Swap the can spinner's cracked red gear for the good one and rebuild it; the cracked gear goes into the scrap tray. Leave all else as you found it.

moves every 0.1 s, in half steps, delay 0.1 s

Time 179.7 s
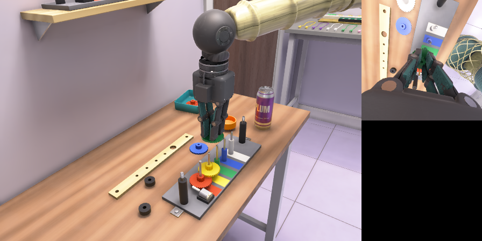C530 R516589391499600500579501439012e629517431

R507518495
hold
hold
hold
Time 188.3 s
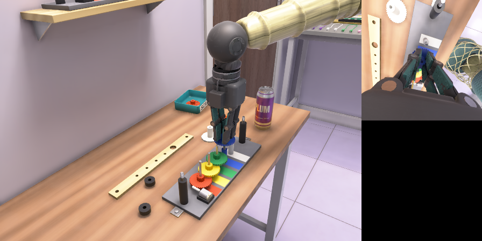C530 R523595399500600500579500439012e636521436

R500536500e495518509
R500522500
R499510498
hold
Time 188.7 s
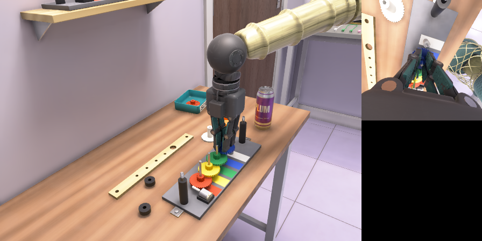C530 R523602399500600500580500439012e635523437

R500500500
hold
R500500500500500500518
hold
hold
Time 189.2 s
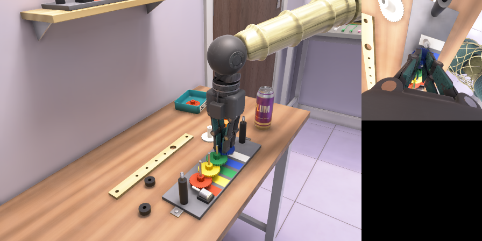C530 R523602399500600500580500439024e635523437

hold
hold
hold
R499466498
R501438502e511478489
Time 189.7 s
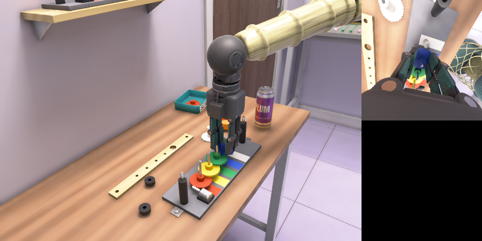C530 R523602399500600500580500439031e635522436

R497440519e511486496
R491464542500500500519e507500501
R484482569e505510507
R482492585e502516510
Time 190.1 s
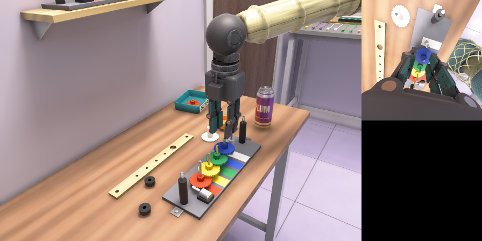C530 R521591405500600500580500439039e637521436

R481502592e498520512
R482516589e494526513
R485538575e493530514
R487554559e491532514
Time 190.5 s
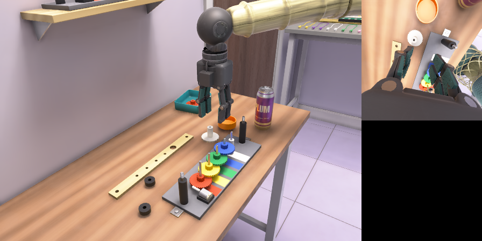C530 R517592424500600499579499439050e637527439

R492554533e492528512
R496542512
R501522502
hold
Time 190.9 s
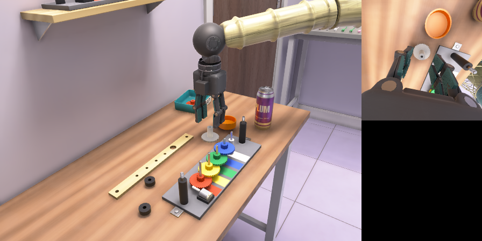C530 R516603431500600500580500439050e635531441

hold
hold
hold
R499522498500500500484
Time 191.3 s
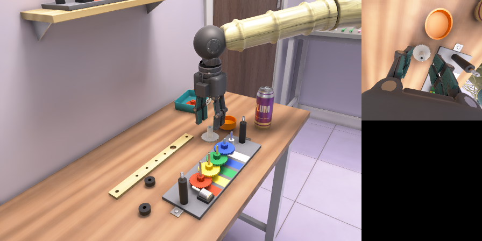C530 R516603431500600500580500439050e635531441

R499542498
R497544499
R500528500e497516508
R500514500
